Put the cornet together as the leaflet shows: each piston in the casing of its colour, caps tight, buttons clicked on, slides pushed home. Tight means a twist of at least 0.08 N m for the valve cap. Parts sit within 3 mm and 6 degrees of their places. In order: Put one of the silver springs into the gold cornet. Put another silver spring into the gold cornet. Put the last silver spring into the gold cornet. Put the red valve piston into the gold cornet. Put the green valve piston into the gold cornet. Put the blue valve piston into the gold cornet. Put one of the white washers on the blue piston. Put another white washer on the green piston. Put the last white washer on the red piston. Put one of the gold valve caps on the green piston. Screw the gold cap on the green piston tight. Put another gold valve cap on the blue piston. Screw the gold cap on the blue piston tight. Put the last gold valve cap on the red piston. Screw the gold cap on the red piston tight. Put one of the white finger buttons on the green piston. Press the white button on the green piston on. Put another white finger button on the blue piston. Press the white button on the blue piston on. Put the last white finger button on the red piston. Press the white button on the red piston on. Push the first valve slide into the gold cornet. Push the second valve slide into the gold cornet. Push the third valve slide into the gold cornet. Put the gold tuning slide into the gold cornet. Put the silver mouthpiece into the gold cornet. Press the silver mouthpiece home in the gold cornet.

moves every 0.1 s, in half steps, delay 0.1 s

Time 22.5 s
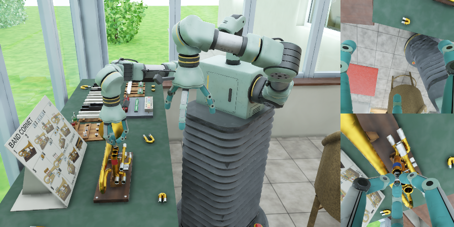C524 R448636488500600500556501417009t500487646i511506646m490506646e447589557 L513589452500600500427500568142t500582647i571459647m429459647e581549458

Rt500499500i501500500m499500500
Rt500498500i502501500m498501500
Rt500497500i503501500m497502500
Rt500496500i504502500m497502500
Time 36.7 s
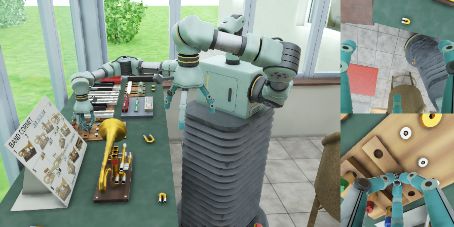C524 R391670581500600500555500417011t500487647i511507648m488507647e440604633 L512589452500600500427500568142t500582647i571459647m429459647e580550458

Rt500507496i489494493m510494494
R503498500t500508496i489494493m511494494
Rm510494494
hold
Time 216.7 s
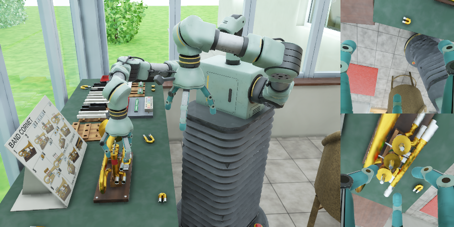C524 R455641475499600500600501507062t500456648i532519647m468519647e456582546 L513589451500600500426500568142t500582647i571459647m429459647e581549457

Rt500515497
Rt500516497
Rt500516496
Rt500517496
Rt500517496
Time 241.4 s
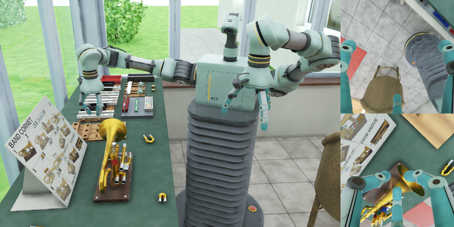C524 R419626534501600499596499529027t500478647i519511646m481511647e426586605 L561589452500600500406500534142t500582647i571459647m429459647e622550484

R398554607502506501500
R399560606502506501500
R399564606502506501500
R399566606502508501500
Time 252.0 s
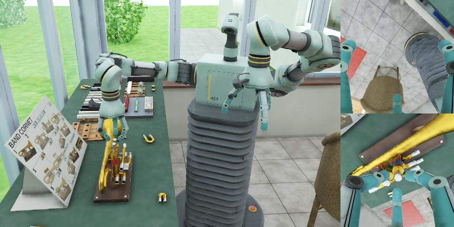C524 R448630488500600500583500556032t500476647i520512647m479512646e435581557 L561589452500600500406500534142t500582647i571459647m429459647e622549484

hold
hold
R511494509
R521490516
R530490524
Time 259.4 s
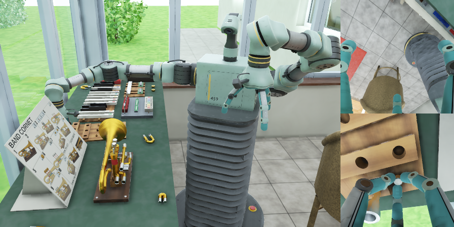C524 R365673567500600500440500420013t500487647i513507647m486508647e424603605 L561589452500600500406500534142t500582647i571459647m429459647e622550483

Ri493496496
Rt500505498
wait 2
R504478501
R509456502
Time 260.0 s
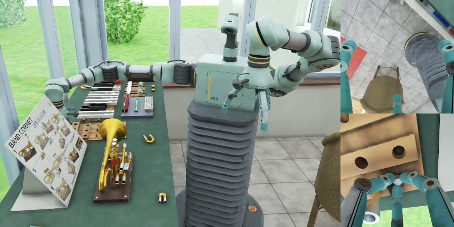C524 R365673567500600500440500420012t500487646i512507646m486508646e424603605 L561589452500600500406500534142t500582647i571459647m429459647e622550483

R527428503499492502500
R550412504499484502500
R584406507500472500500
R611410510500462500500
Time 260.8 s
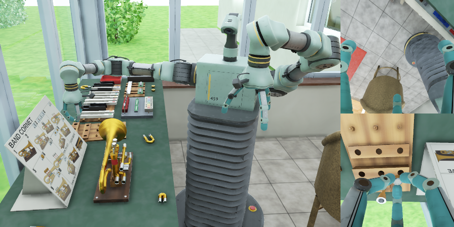C524 R387650569499600499463499407012t500487646i512507646m487508646e429603625 L561589452500600500406500534142t500582647i571459647m429459647e622550483

R630418465501444498500
R618422439501444498500
R599432406501446498500
R582446380500450497500
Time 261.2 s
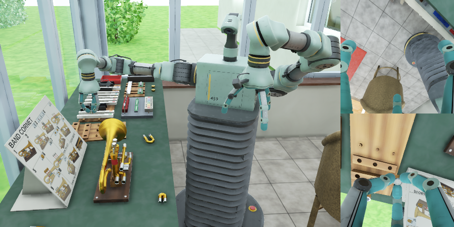C524 R408637564499600499493499400012t500487646i512507646m487508646e430603627 L561589452500600500406500534142t500582647i571459647m429459647e622550483

R571460365500450497500e475448377
R566470358500448497500i493498497e482444369
R565476357500446500500e489450365
R563480356500442500500e498454360
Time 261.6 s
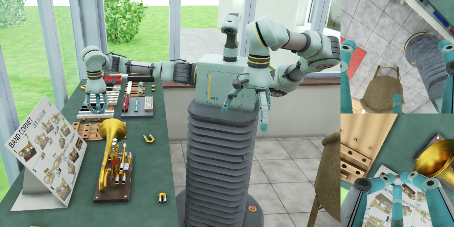C524 R421630543500600500523500403012t500487646i512507646m486508646e425595609 L561589451500600500406500534142t500582647i571459647m429459647e622550483

R563486356500442500500
R564490354498444499500
R564492354498446499500
R564492354497446500500
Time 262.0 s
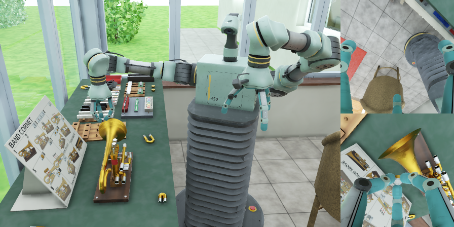C524 R431627519500600501553500415012t500488646i512507647m486508646e425588586 L561589452500600500406500534142t500582647i571459647m429459647e622550483

R565492357499446502500
R563492359499448502500
R561492364499450502500
R555494378498456499500
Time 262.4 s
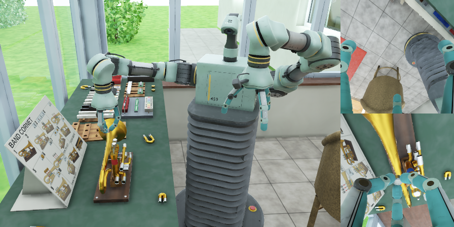C524 R441627494500600500576500435012t500488646i512507647m486508646e432583562 L561589452500600500406500534142t500582647i571459647m429459647e622550483

R544502405497466500500
R530512439497476500500
R516512469
hold
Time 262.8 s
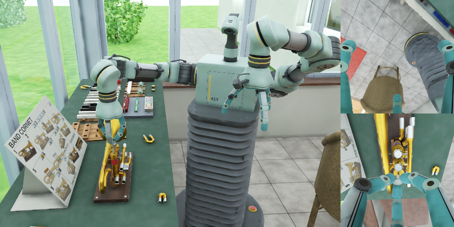C524 R448627476500600500589500454012t500488646i512507647m486508646e441581546 L561589451500600500406500534142t500582647i571459647m429459647e622550483

R503500497i493496496
hold
hold
hold
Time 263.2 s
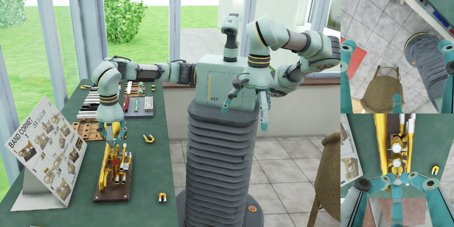C524 R449628475500600500590500456012t500487646i512507646m486508646e442582544 L561589452500600500406500534142t500582647i571459647m429459647e622550484

hold
hold
R500498506
hold
hold
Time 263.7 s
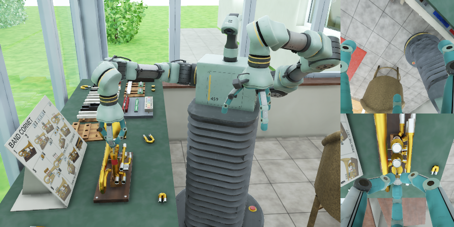C524 R449628475500600499590500456012t500487646i512507646m486508646e442582544 L561589452500600500406500534142t500582647i571459647m429459647e622550483

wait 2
R503498503
R503500503
R503502503
R502502501
R502506501
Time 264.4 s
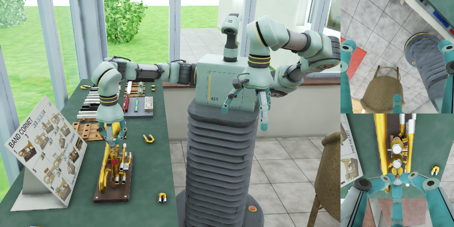C524 R449629475500600500590500456012t500487646i512507646m486508646e442583545 L561589452500600500406500534142t500582647i571459647m429459647e622550483

R502510501
R503514503
R503514503
hold
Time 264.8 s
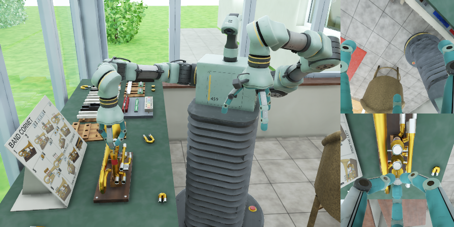C524 R449631475500600500590500456012t500487646i512507646m486508646e441584545 L561589452500600500406500534142t500582647i571459647m429459647e622550483

R502504501
hold
hold
R500490503
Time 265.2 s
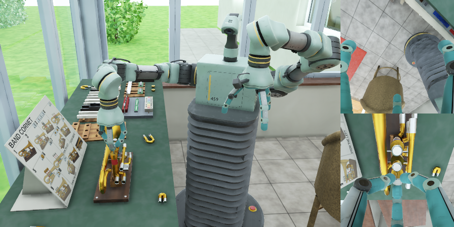C524 R449632475500600499590499456012t500488646i512507646m486508646e441585545 L561589452500600500406500534142t500582647i571459647m429459647e622550483

R502480504
R503470503
R503466503
R503476503
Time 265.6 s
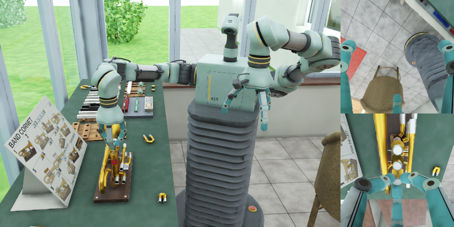C524 R449630475500600500590499456012t500488646i512507646m486508646e441583545 L561589451500600500406500534142t500582647i571459647m429459647e622550483

R503492503
R502504501
R502508501
R502506501
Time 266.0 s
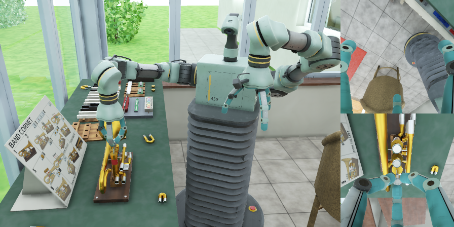C524 R449628475500600499590500456012t500488646i512507646m486508646e442582545 L561589452500600500406500534142t500582647i571459647m429459647e622550483

hold
hold
hold
hold
hold
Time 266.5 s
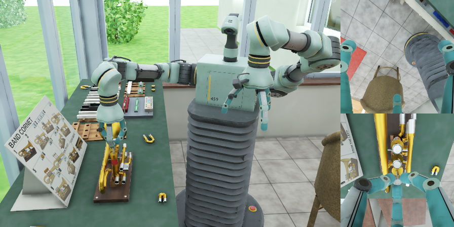C524 R449629475500600499590500456012t500488646i512507646m486508646e442583545 L561589452500600500406500534142t500582647i571459647m429459647e622550483

R502498504
R502500504t500504498i494497497m508497496
R502504504
R502510501
R502514501
R502514501
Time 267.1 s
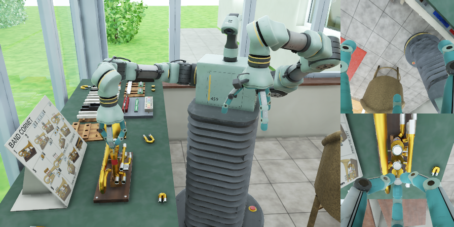C524 R449630475500600500590500456012t500487646i513507646m487508646e441583545 L561589452500600500406500534142t500582647i571459647m429459647e622550483

hold
R503504503
hold
Ri493497497m506496497
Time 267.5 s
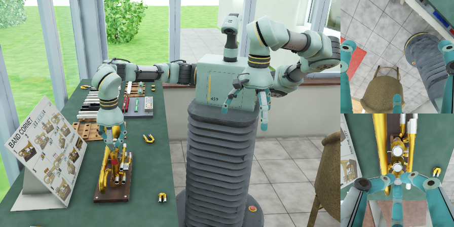C524 R449632475500600499590500456012t500487646i513507646m487508646e441585545 L561589452500600500406500534142t500582647i571459647m429459647e622550483

hold
hold
Rt500502499i496499498m503498498
Rt500501500i500499500m500501500
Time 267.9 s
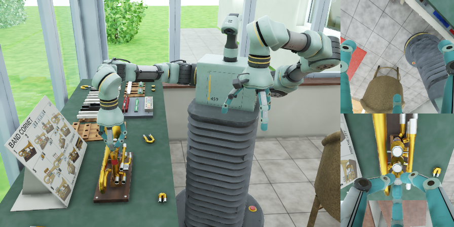C524 R449632475500600499590500456012t500487646i513507646m487508646e441585545 L561589452500600500406500534142t500582647i571459647m429459647e622550483

Rt500499500i501501500m499501500
Rt500497500i503501500m498502500
Rt500496500i503502500m497502500
Rt500496500i503502500m497502500
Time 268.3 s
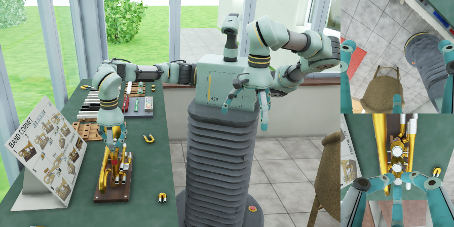C524 R449632475500600500590500456016t500486647i514508647m485509646e441585545 L561589452500600500406500534142t500582647i571459647m429459647e622550483

Rt500495500m498501500
hold
Ri501501500
hold
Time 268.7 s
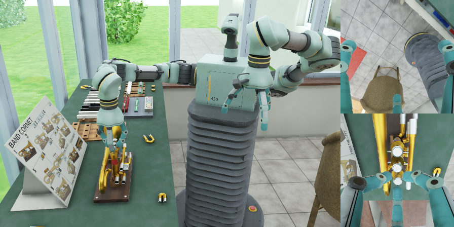C524 R449632475500600499590500456024t500480647i517510647m483511646e441585545 L561589452500600500406500534142t500582647i571459647m429459647e622550483

R502490501t500496500i504502500m497501501
R502480501
R503476503
Ri501501500
hold
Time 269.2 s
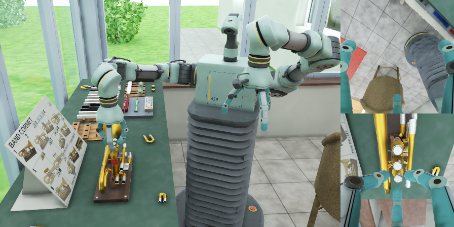C524 R449630475500600499590499456031t500476647i521512647m480512647e441583545 L561589452500600500406500534142t500582647i571459647m429459647e622550483

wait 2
R511492496
R522490490
R532490485
R534496485
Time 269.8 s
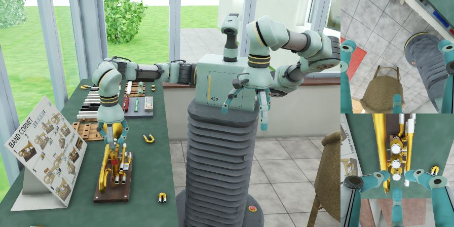C524 R449629475500600500590500456031t500476647i521512647m480512647e442583544 L561589452500600500406500534142t500582647i571459647m429459647e622550483

R528504490
R517514496
R506520500
R500524503
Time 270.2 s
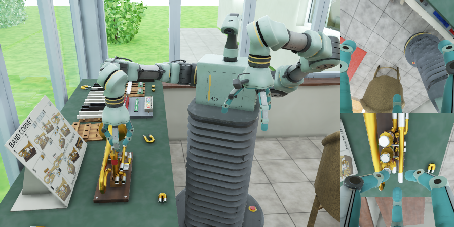C524 R454630472500600500590500456031t500476647i521512647m480512647e444583541 L561589451500600500406500534142t500582647i571459647m429459647e622550483

R499526504
R499532504
R500532503
Rt500497503
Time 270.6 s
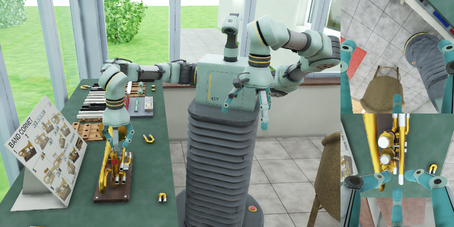C524 R454631472499600499590500456030t500479645i521512647m480512647e443584542 L562589452500600500406500534142t500582647i571459647m429459647e622550483

R502528501t500495504
hold
Rt500493505
hold
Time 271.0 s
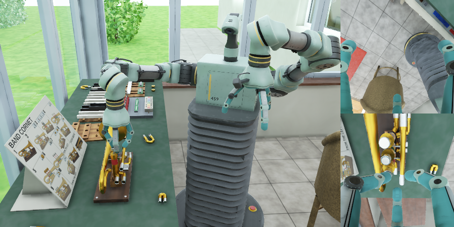C524 R454631472498600499590501455029t500480644i521512647m480512647e443584541 L562589452500600500406500534142t500582647i571459647m429459647e621550483

Rt500492505
hold
Rt500491505
hold
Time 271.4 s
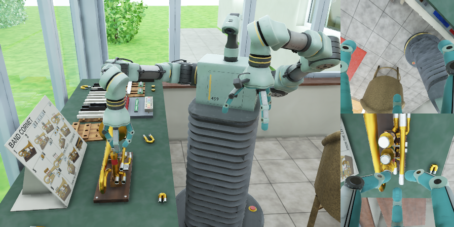C524 R454631472498600499590501456030t500478646i521512647m480512647e444584541 L562589452500600500406500534142t500582647i571459647m429459647e621550483

Rt500491504
Rt500490504
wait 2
Rt500490504
hold
Rt500490504
R499522502 L498496496t500492500i493504500m507504500
R502502501t500490504 L501494490498500499500t500488500i489506500m511506500
R502486501t500490504 L503512476496502499500t500489500i490506500m510506500
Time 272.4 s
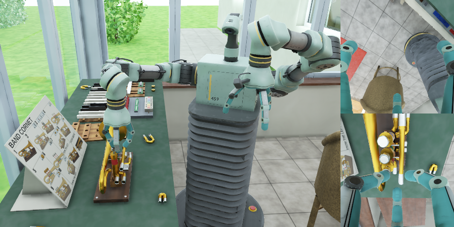C524 R454631472498600499590502456031t500476647i521512647m480512647e444584541 L562589451500600500406500534139t500578647i567461647m433461647e621550483

R500476503 L507548458491502498500t500491500i491505500m509505500
R505472512 L512586444489504498500t500494500i490506500m510506500
R520474528t500503499 L517612432486504498500t500495500i490506500m510506500
R543482554t500508497 L519624427484504500500t500495500i491505500m509505500
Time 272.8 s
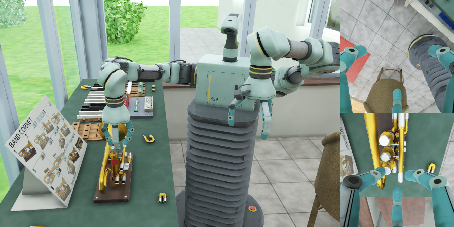C524 R454628472500600500590500456037t500467650i521512647m480512647e444582541 L563598444501600496407503535112t500566647i555468647m445468647e622553481

R563488582t500508497 L518630422484504500500t500493500i490506500m510506500
R580492605 L516632421484506500500t500492500i490506500m510506500
R594490623t500502499 L516632421483506498500t500492500i490506500m510506500
R597492628503500500500 L516632421483506498500t500492500i490506495m510506495
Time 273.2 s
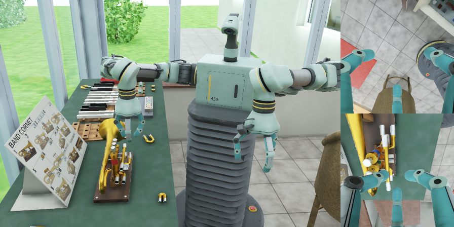C524 R465626485500600499590500456032t500475647i521512647m480512647e439582549 L565619430501599487408506538089t500558647i543475647m457475647e625566475

R596490627 L519632421483504498500t500492500i490506491m510506491
R585492612 L518628422484504500500t500491500i489506487m511506487
R566494588 L517622427484504500500t500490496i490506490m510506490
R546496559 L513604437487504499500t500488492i491505494m509505494
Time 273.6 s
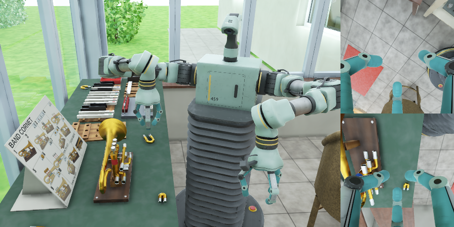C524 R480625505499600499590500456031t500476647i521512647m480512647e435584556 L568641416502598478409511539061t500547647i530483636m470483636e625580470

R525496532 L511582451489504498500t500488489i491505498m509505498
L507554468t500488489i495503499m505503499
R503498505 L505528486t500490493i495503500m505503500
Lt500492497i496502500m504502500
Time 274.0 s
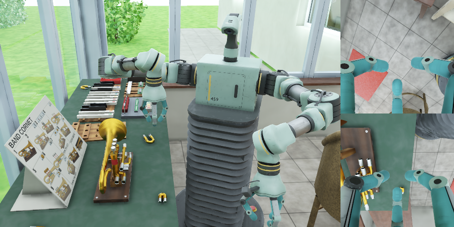C524 R484625510500600500590500456031t500476647i521512647m480512647e434584557 L569655408503596473409514540037t500532635i521488633m479488633e624590468

L502500501499500502500t500494499
Lt500495500
Lt500495500
Lt500496499i498501499m502501499
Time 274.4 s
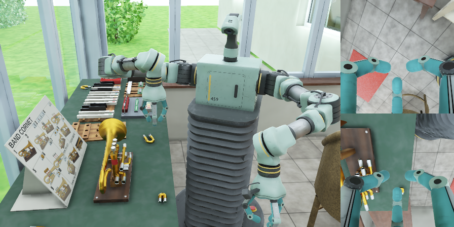C524 R484625511500600500590500456031t500476647i521512647m480512647e434584557 L569656408502596472409514540027t500524633i518490633m482490633e624591468

Lt500494497i493504496m507504496
R502498501 L503496503t500499499i498501499m502501499
L503494505t500499501i502499501m498499501
Li504498502
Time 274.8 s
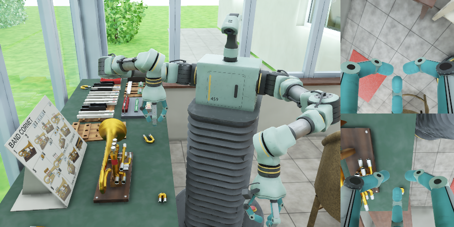C524 R484625511500600500590500456031t500476647i521512647m480512647e434584556 L569656408502596472409513540018t500519631i514492631m486492631e624591468

Lt500500501
R502498501
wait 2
B501501498
B502504493
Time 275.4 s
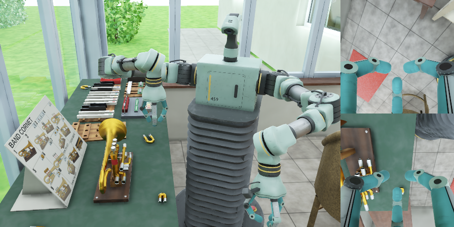C524 R484625510500600500590500456031t500476647i521512647m480512647e434584556 L570655408502596472409513540024t500520633i517490632m483490633e624591468

B505509485
B508514477
B510519469
L504500498 B513524461
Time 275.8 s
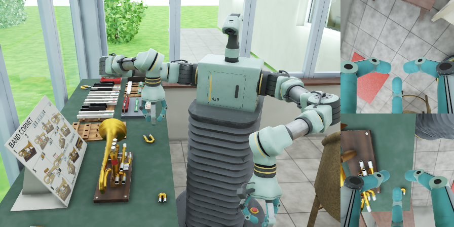C524 R483625511500600500588500452031t500476647i521512647m480512647e436584559 L565655406501596472411514544024t500520633i517490632m483490633e622591463

B516528454
B518532447
B520535441
L502498501 B523539435
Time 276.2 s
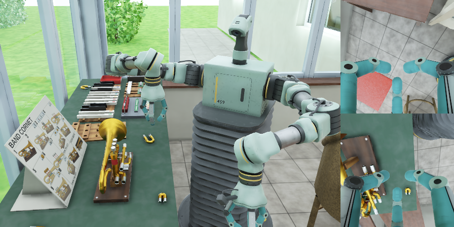C524 R483625513500600500581500441031t500476647i521512647m480512647e442584566 L550655397497596472417513555024t500520633i517490632m483490633e614591447

B525542430
B526544425
B528546421
B530548418
